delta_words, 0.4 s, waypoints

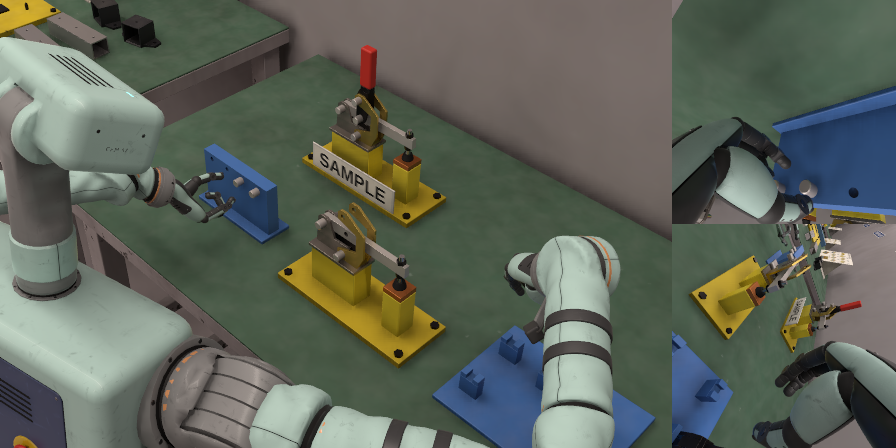R 278 850 845, 33 91 23, -53 -2 84, 38, tips 13 14 104, 18 65 105, 4 65 105. L -182 938 1189, 67 7 74, -42 -79 45, 19, tips 12 -17 105, 13 -62 105, 5 -36 62. Base. Camera 1034, 1 65 76, 100 -1 0

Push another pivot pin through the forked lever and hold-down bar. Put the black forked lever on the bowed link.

R right 30 down 12 near 19 tipaway 2 ccw 12 tipright 4 open 1t500500500 L near 1 tipaway 0 close 1t500500500i500500500m500500500 B500500500
